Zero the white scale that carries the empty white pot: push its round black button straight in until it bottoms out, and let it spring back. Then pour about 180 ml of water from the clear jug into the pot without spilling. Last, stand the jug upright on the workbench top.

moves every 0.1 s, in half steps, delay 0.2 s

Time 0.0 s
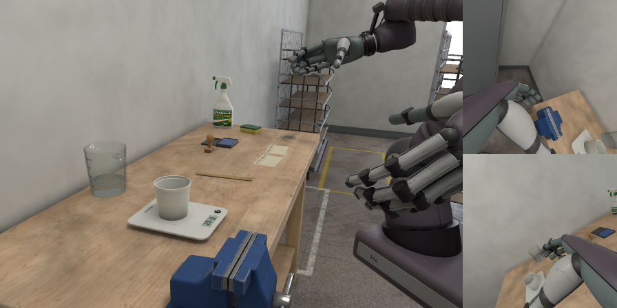C518 R552514487432541439434501575114t515476637i521609641m504609641r487610636l472611618e631492415 L546530355446548569555459573114t515524637i521391641m504391641r487390636l472389618e682485352

hold
Lt508495502i500496499m500499500
Lt538472503i502482494m500491500r500495499l500499500
Lt566435490i503471487m500467495r498482496l497494496
Lt562402466i505460475m500458490r497466489l494487491
Lt519391447i504474482m500453478r495462483l489479483
Lt484419455i502487490m500474484r496472483l489479481
Lt474458476i501491491m500486489r498486489l493489490
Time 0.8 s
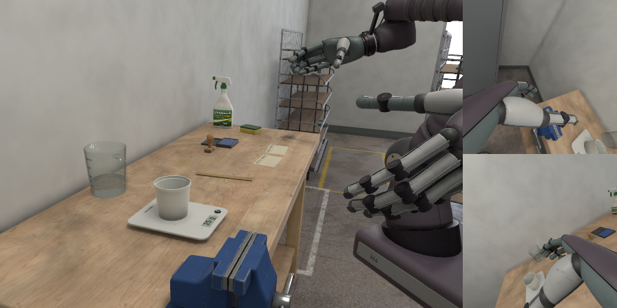C518 R552514487432541439434501575114t515476637i521609641m504609641r487610636l472611618e631492415 L546530355446548569555459573090t582465629i524361628m504360637r486371632l470386616e682485352

Lt482487495i499499499r499493493
Lt494507506i491528520m499525516r500510508l500501501
Lt492525513i489574534m500592521r503562525l502530516
Lt482543513i491598525m502626479r507614498l511580509
Lt467553501i497580506m503599442r509608449l517595471
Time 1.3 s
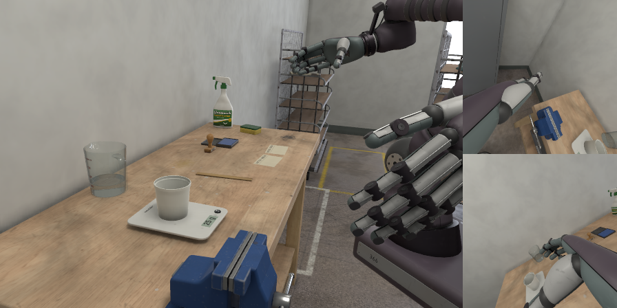C518 R552514487432541439434501575114t515476637i521609641m504609641r487610636l472611618e631492415 L546530355446548569555459573028t564386587i524350619m504337624r482344616l460369602e682485352

Lt466545493i500539497m503543441r507562436l515567448
Lt478527492m501507473l508523456
Lt490511495i500505498
Lt496504498i500505498m500500498r500499494l501500494
Rt500499500i500502499 Li500505498l500499495
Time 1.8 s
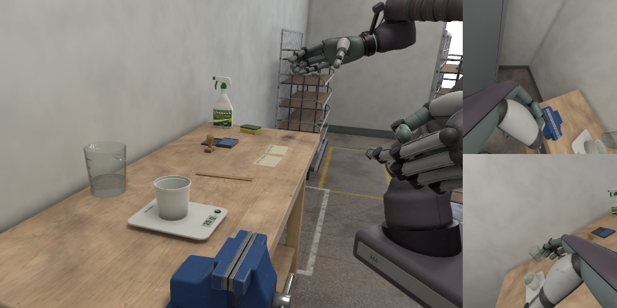C518 R552514487432541439434501575114t515476637i521609641m504609641r487610636l472611618e631492415 L546530355446548569555459573000t526449592i515451643m506465582r491469576l477470571e682485352

Rt500493496i500509495m500505497r500502499l500501500 Li500503499
Rt500485492i500513492m500511493r500510495l499506497 Lr500500499l500499498
Rt500481488i500515489m500520487r500513491l499511493
Rt500484487i500515488m500514489r500515489l498515489
Ri500512491m500510492r500516488l498516487
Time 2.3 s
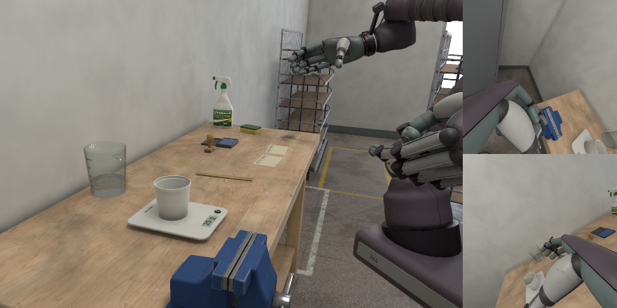C518 R552514487432541439434501575114t515469634i521617636m504614638r487613635l472612618e631492415 L546530355446548569555459573000t522453590i515457641m506465580r491468570l478469563e682485352

Rt500496494m500507494l499510491
Ri500503498l499507493
Rt500499499m500503498r500502498
L495502503497502499500
L485506507492504497500
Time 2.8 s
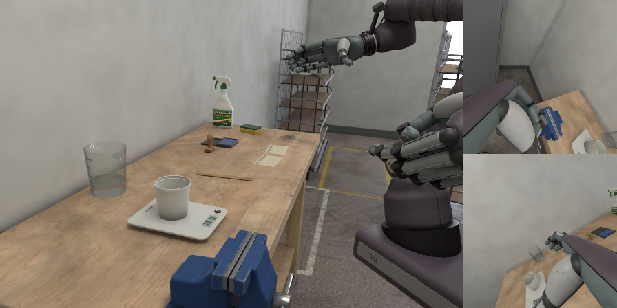C518 R552514487432541439434501575114t515452620i521633624m504633624r487634620l469631602e631492415 L546530355446548569555459573000t522453590i515457641m506465580r491468570l478469563e682485352

L468514513484510494500
L452522520476516491500
L436528528469522490500
L427532536463526491500
L421534543461528492500
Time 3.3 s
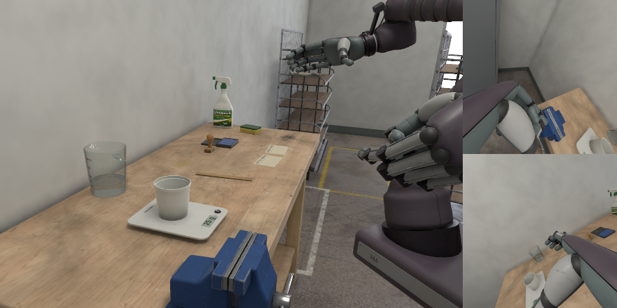C518 R552514487432541439434501575114t515452620i521634624m504633623r487634619l469633600e631492415 L542533357450555567558463573000t522453590i515457641m506465580r491468570l478469563e676484351

L419534553460528494500
L419534562462528498500
L420534570461528501500
L422534578460528503500
L423534586460528505500
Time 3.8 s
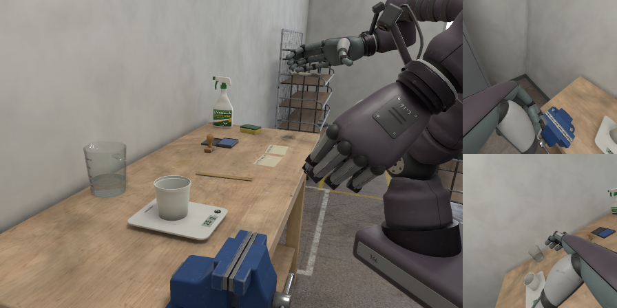C518 R552514487432541439434501575114t515452620i521634624m504633623r487634619l469633600e631492415 L526541366467575557570479568000t522453590i515457641m506465580r491468570l478469563e656483343

L426534596461530507500
L429534604463532511500
L435538612464532512500
L440540618467532513500
L446542626467534513500
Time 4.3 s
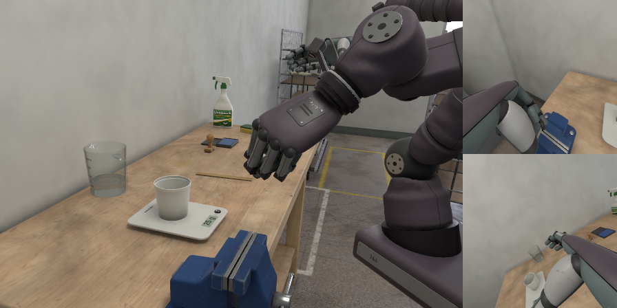C518 R552514487432542439434501575114t515452620i521634624m504633623r487634619l469633600e631492415 L510549383476589539584499554000t522453590i515457641m506465580r491468570l478469563e633486339

L454542629469534514500
L463544634470534516500
L473546636473534517500
L480546637475534518500
L489548637477534517500e427538552
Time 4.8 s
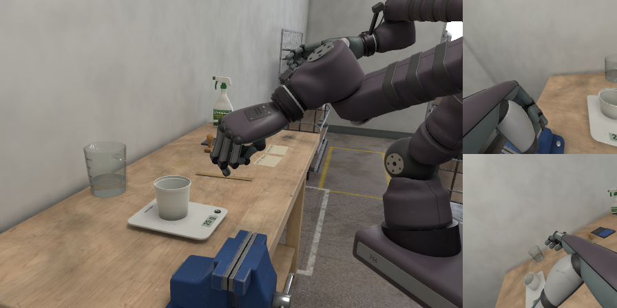C518 R552514487432542439434501575114t515452620i521634624m504633623r487634619l469633600e631492415 L499558409475594523594518530000t522453590i515457641m506465580r491468570l478469563e611491347

L497550636480534518500
L506552636482534517500
L513554633483534517500
L520558632483536517500
L521566625485534516500
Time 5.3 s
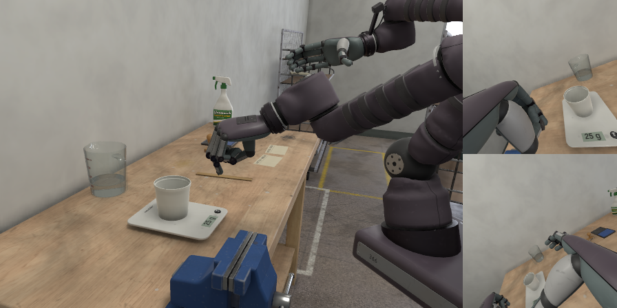C518 R552514487432542439434501575114t515452620i521634624m504633623r487634619l469633600e631492415 L496569437468594514595532502000t522453590i515457641m506465580r491468570l478469563e596499359

L517578616487530515500
L501592592492524511500
L484604565494516507500
L473598537
L474578519
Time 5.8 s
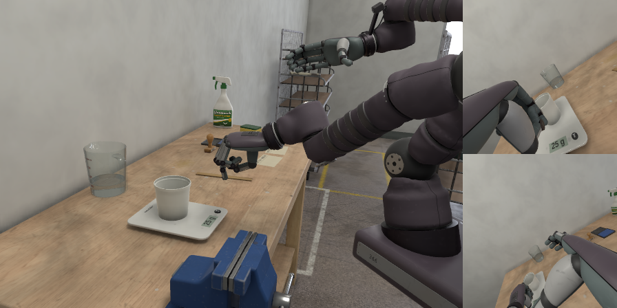C518 R552514487432542439434501575114t515452620i521634624m504633623r487634619l469633600e631492415 L499582461461592512589540478000t522453590i515457641m506465580r491468570l478469563e584510372

L484548508
L492522502
L499506498501500502500
hold
hold
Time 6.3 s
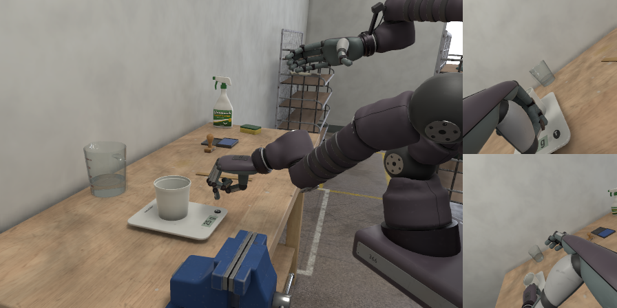C518 R552514487432542439434501575114t515452620i521634624m504633623r487634619l469633600e631492415 L494599468460591512587541473000t522453590i515457641m506465580r491468570l478469563e577521377

hold
hold
hold
L504496498
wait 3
L502508499
L503522501
L503534501
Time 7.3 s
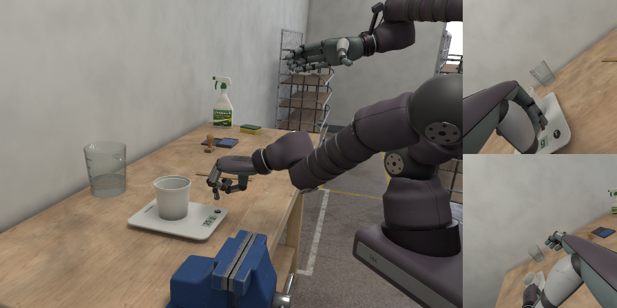C518 R552514487432541439434501575114t515452620i521634624m504633623r487634619l469633600e631492415 L494599468460591512587542473000t522453590i515457641m506465580r491468570l478469563e576521376

L503540501
L503534501
L502528499
L502522499
L501518497
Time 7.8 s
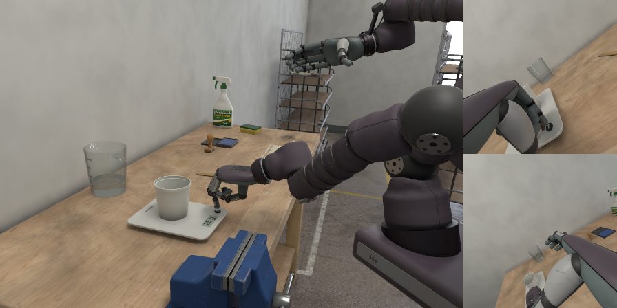C518 R552514487432541439434501575114t515452620i521634624m504633623r487634619l469633600e631492415 L494606469460591512587542473000t522453590i515457641m506465580r491468570l478469563e574525377

hold
hold
hold
R488506503t500503503i500493505m500494505r500494505l501495505 L502496499
R471516509498500501500t500510509i500491507m500491507r500491507l501493507 L501478497e510480502
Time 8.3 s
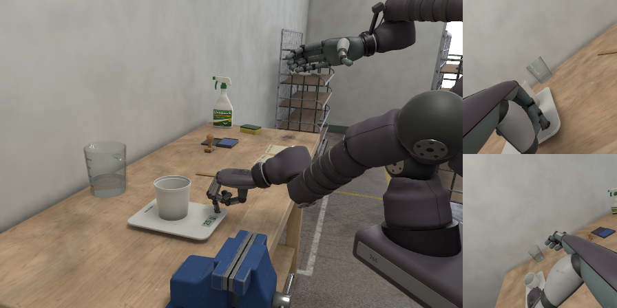C518 R552514487432541439434501575114t515452620i521634624m504633623r487634619l469633600e631492415 L494608469459590512586543473000t522453590i516457641m506465580r491468570l478469563e573527377

R446532516497500504500t500505504i500497501m500499500r500494505l501495505 L499446494e522460494
R425546524t500500501i500497503m500496503r500496503l500498502 L498414486i500501500e531444486
R407558528496500506500t500504503i500496503m500496504r500496503l501496504 L493394466e538434469
R396566533i500497503m500496504r500496503 L487390444e543432456
R390568534496502506500t500501501i500496503m500496503 L482394424
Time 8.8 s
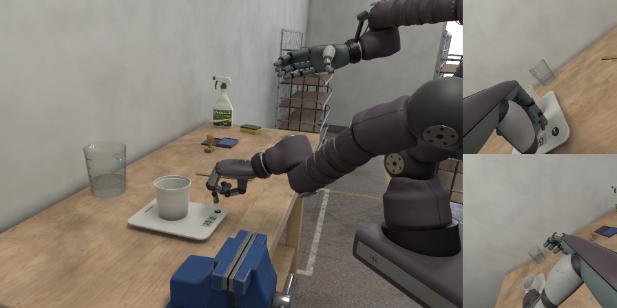C518 R542519490432540439433501574114t515457625i521627629m504628628r487626625l470627606e629489420 L493599467460591512587542473000t522453590i515457641m506465580r491468570l478469563e576522376

R388570535496502506500t500502501r500499501 L480398414
R388568535494502507500t500504502i500496502m500497501l500501499e442468617 L479400413
R388570535t500502502i500499501m500499501 L478404411
R387570537495502504500t500505503i500496502m500498501 L478408415
R388570535496502506500t500499499i500501500m500501500 L480414419
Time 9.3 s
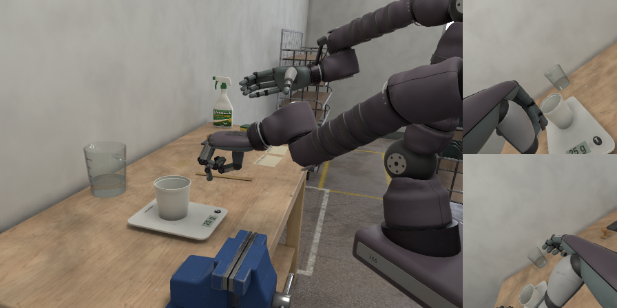C518 R518534498431535437433501574114t515464630i521621633m504622633r487623628l471621612e621480443 L489577452459591512587542473000t522453590i516458641m506465580r491468570l478469563e585509365

R388568535494502507500t500499499 L486430438
R389568536494502507500 L491450453
R386568535494502507500 L497472475
R386570535496502506500
R386568535496502506500
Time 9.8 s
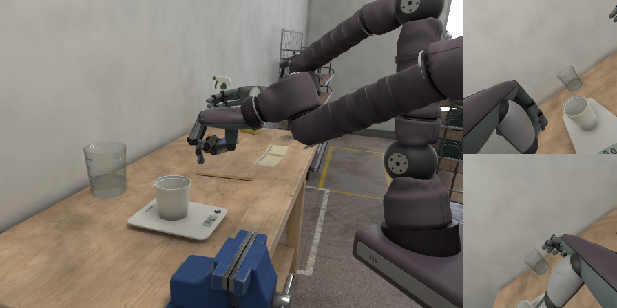C518 R494548505429530436433501574114t515463630i521621633m504622633r487623628l471620612e604480470 L485563438460591512587542473000t522453590i516458641m506465580r491468570l478469563e594501358

R387568537496502506500
R387568537496502506500
R387568537496504506500
R389568536496504506500
R388568535494502507500e417592578
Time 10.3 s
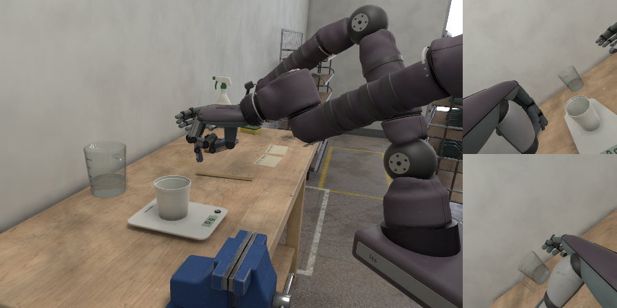C518 R470563513428525435433500574114t515463630i521622633m504622633r487623628l471620612e585490493 L485562437460591512587542473000t522453590i516458641m506465580r491468570l478469563e594501357

R388570535494502507500
R388570535494502507500
R390572534496502506500
R393576530496502506500
R401580520496502506500
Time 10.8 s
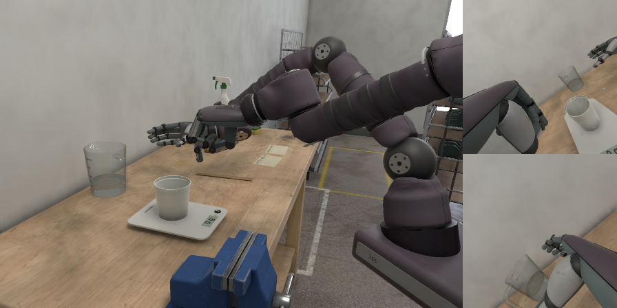C518 R446578520427519434433500574114t515463630i521622633m504622633r487623628l471621612e567509508 L485562437460591512587542473000t522453590i516458641m506465580r491468570l478469563e595501357

R415582511496502506500
R437570503495502504500
R461552496497502504500
R481528498
L504496498
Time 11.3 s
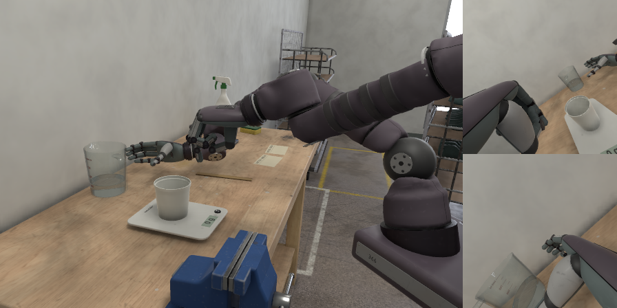C518 R427595523427515434433500574114t515463630i521622633m504622633r487623628l471621612e552533515 L485562437460591512587542473000t522453590i516458641m506465580r491468570l478469563e595501357

hold
R502498499
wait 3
R504496498
R505494497
hold
hold
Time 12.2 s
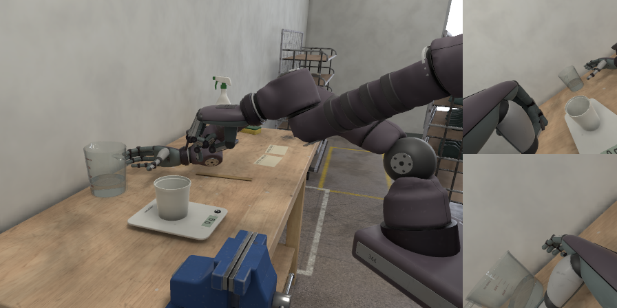C518 R425598523426514434434500575114t515463630i521622633m504622633r487623628l471621612e550537515 L485562437460591512587542473000t522453590i516458641m506465580r491468570l478469563e595500357

hold
R492494488
R481492474
R462494456
R448496445
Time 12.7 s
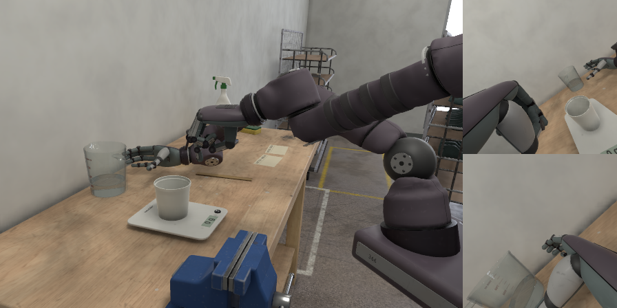C518 R425597522426514434434500575114t515463630i521622633m504622633r487623628l471621612e550537515 L485562437460591512587542473000t522453590i516458641m506465580r491468570l478469563e595501357

R440498442
R442496441
R451496448
R465496453500502500500
R476496458
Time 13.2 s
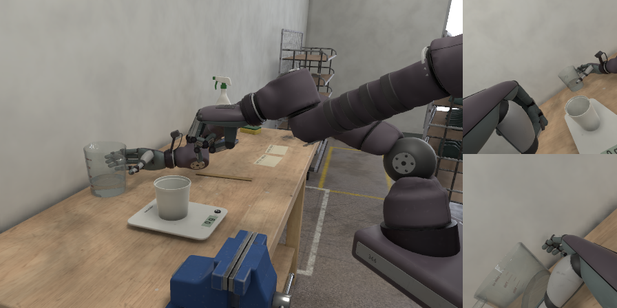C518 R413597511426514434433500575114t515463630i521622633m504622633r487623628l471621611e544541510 L485562437460591512587542473000t522453590i516458641m506465580r491468570l478469563e595501357

R484496466
R491496476
hold
hold
hold
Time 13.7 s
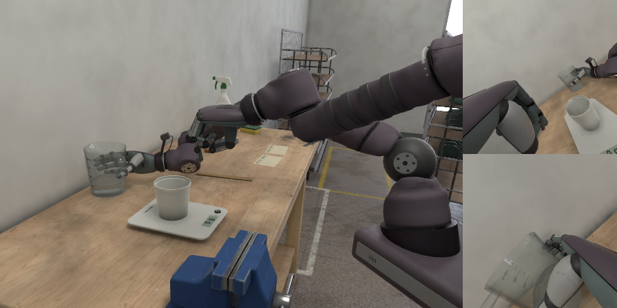C518 R408597504426514435434500575114t515463630i521622633m504622633r487623628l471621611e541542507 L485562437460591512587542473000t522453590i516458641m506465580r491468570l478469563e595500357

R504498498t500502502i500495503m500495503r500495503l501489507
Rt500505503l501487508
Ri500495503m500495503r500495503l501489507
Rt500504502i500496503m500495503r500496503l501495502
Ri500496503m500496503r500496503l500495500
Rt500501501i500496503m500495503r500496503
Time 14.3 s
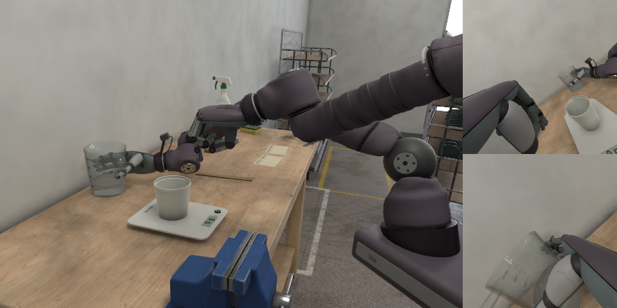C518 R408597504426514435434500575114t515467633i521617636m504618636r488618631l472607620e541543507 L485562437460591512587542473000t522453590i516458641m506465580r491468570l478469563e595500357

Rt500502501i500494503m500495503r500495503l500495500
Rt500504503i500494502m500495502r500494502l500495500
Rt500506503i500498500m500495501r500494501l500495500
Rt500505503m500495501r500495500l500501500
Rt500499500m500495500r500495500
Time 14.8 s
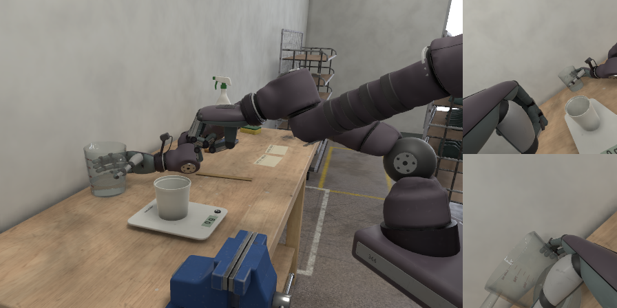C518 R408597504426514435434500575114t515471635i521611640m504610640r488611636l472600621e541543507 L485562437460591512587542473000t522453590i516458641m506465580r491468570l478469563e595500357

Rt500506502i500497501m500499500r500497500l500507500
Rt501519506i500490502m500496500l500506500
Rt501529508i499484503m500492501r500496501
Rt500528507i499481503m500489501r500494501
Rt500530507i499476503m500484500l500497501
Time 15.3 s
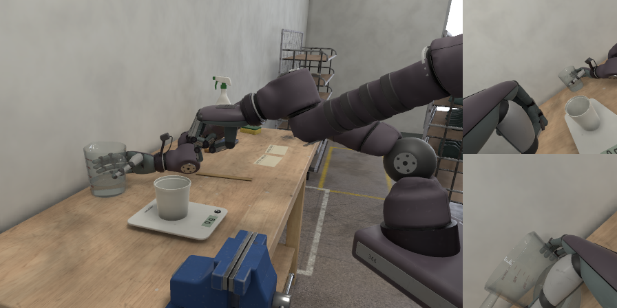C518 R408597504426514435434500575114t515477638i521610640m504608640r488606636l472606620e541543507 L485562437460591512587542473000t522453590i516458641m506465580r491468570l478469563e595500357

Rl500498501
Rt500529506
Rl500499500
hold
hold
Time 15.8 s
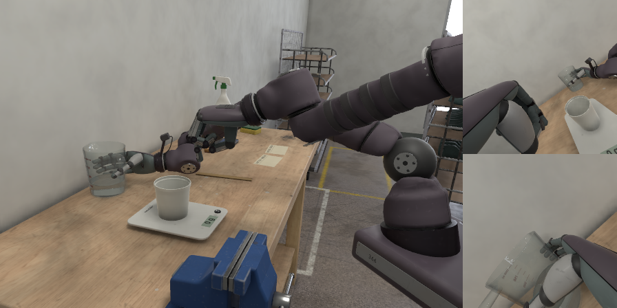C518 R408597504426514435434500575114t516478638i520611640m504609641r487607636l472605621e541543507 L485562437460591512587542473000t522453590i516458641m506465580r491468570l478469563e595500357

R502484499
R502470499t499527506i500475503
R504446498
R504428498
R505426497
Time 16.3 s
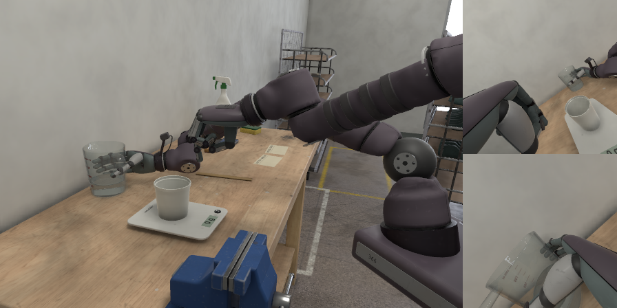C518 R408596504426514435434500575114t515480639i520611640m503609641r487607636l472604621e541542507 L485562437460591512587542473000t522453590i516458641m506465580r491468570l478469563e595501357

R504438498 L504498498
R503458496
hold
hold
hold
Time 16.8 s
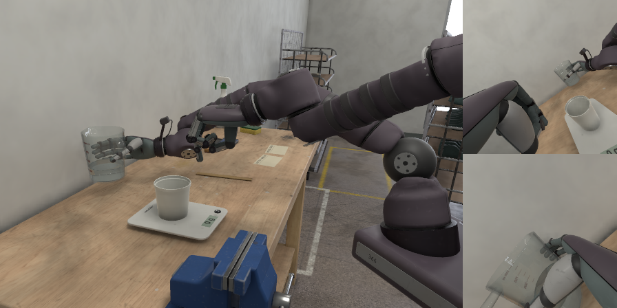C518 R408584504426514435434500575114t514478638i520611640m503609641r487607636l472604621e544534506 L485562437460591512587542473000t522453590i516458641m506465580r491468570l478469563e595500357

R515494500500496500500
R531494501500494500500
R557494504498488501500
R582492506498482501500
R607490507498474501500t501528507
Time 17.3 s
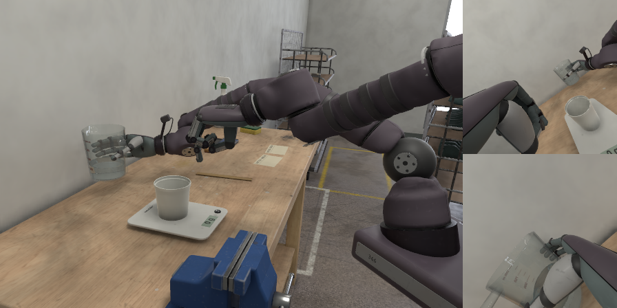C518 R409583504427514434433500574114t514478638i520611640m503609641r487607636l472604621e544532506 L485562437460591512587542473000t522453590i516458641m506465580r491468570l478469563e595500357

R625490508498468501500
R636490507498466501500
R640492507498466501500
R641492505498464501500
R642492502498464501500
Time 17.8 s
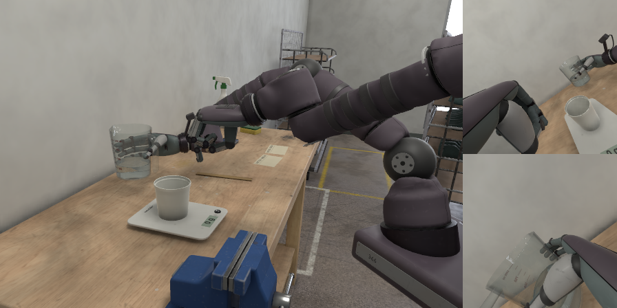C518 R428582504437513423423501563114t514476637i520611640m503609641r487607636l472604621e554523510 L485562437460591512587542473000t522453590i516458641m506465580r491468570l478469563e595500357

R642492498498464501500
R642492491498464501500
R639494481500464500500
R636494470499464498500t502530508m501484500r501494501
R632496456499464494500
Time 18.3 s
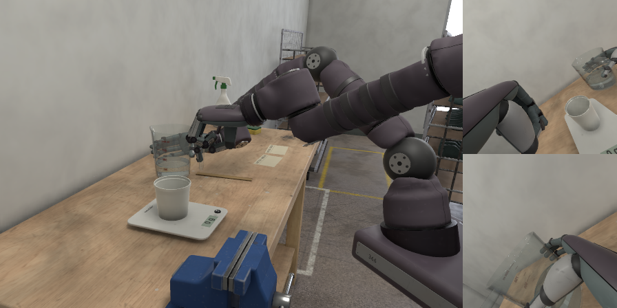C518 R461581504460512409409501541114t514475637i520611640m503609641r487607636l472604621e564515512 L485562437460591512587542473000t522453590i516458641m506465580r491468570l478469563e595501357

R624496444499464489500
R607496437500466482500
R589496430502468475500
R570494428501472469500
R558494426502474466500
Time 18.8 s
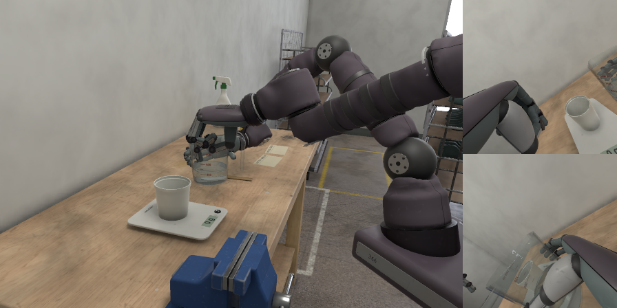C518 R489581495483513402402507518114t514475637i520611640m503609641r487607636l472604621e571507509 L485562437460591512587542473000t522453590i516458641m506465580r491468570l478469563e595501357

R547496432504478465500
R538496436504480465500
R529496440505482464500
R521494446505484463500
R510492456505488463500
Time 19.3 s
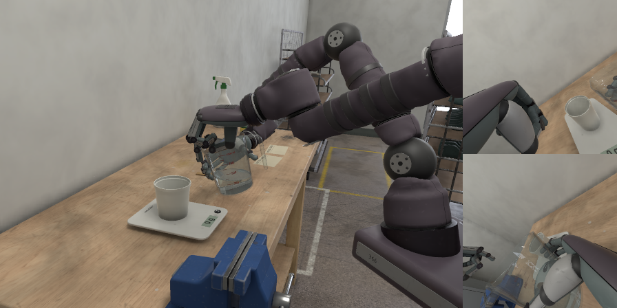C518 R501581480504515401405530501114t514475637i520611640m503609641r487607636l472604621e574500501 L485562437460591512587542473000t522453590i516458641m506465580r491468570l478469563e595501357

R497492466506492462500
R485492476506496462500
R475492485508498461500
R471492489509500463500
R470490492508500465500
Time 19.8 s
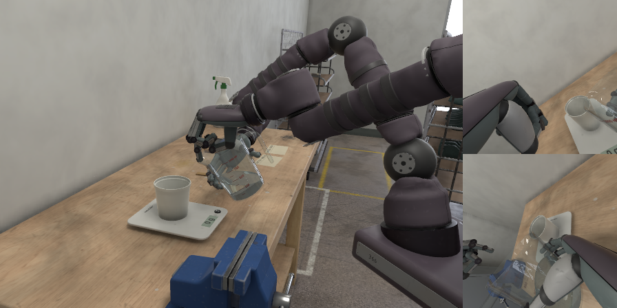C518 R503580471517515403417555494114t514476637i520611640m503609641r487607636l472604621e574496496 L485562437460591512587542473000t522453590i516458641m506465580r491468570l478469563e595501357

R477490493505500473500
R485492496504500480500
R492494497
hold
Rt501528507i500474503r500494501
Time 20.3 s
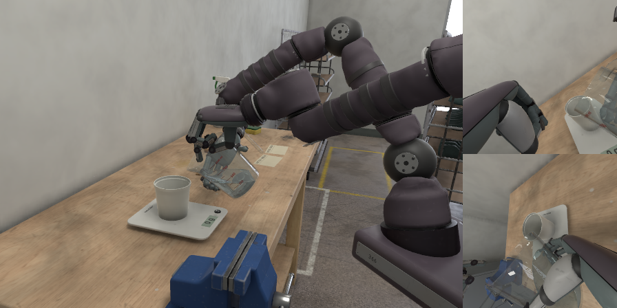C518 R498579470520515403432573497114t515476637i521611640m504609641r487607636l472604621e571497495 L485562437460591512587542473000t522453590i516458641m506465580r491468570l478469563e595501357

hold
hold
hold
Ri500473503m501483500r500493501
hold
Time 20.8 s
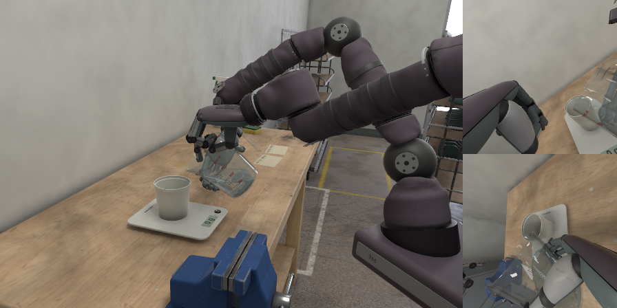C518 R497579470521515403433575498114t515480639i521611640m504609641r487607636l472604621e571497495 L485562437460591512587542473000t522453590i516458641m506465580r491468570l478469563e595501357

hold
R499496498500500496500
R495496498500498491500
R492494497500496487500
R490494498500496487500
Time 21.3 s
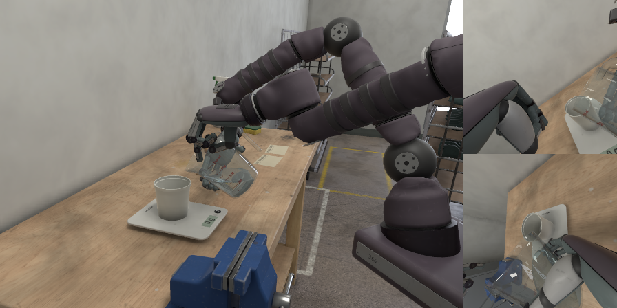C518 R497579470521515403434575498114t515479639i521610640m504608641r487606636l472604621e571497495 L485562437460591512587542473000t522453590i516458641m506465580r491468570l478469563e595501357

R492492497500498487500
R490492498500498487500
R490492498500498487500
R490494498500498487500
R493494499501498488500
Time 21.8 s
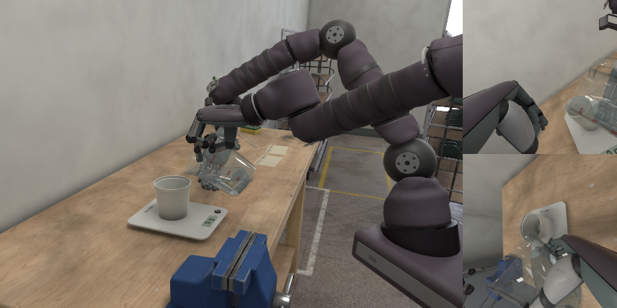C518 R495578469524513404441581496114t515479639i521610640m504608641r487606636l472604621e568499495 L485562437460591512587542473000t522453590i516458641m506465580r491468570l478469563e595501357

R496494497502500490500
R498492496503500492500
R499492498503500492500t501523506
R497492499501500493500
R497494499501500493500
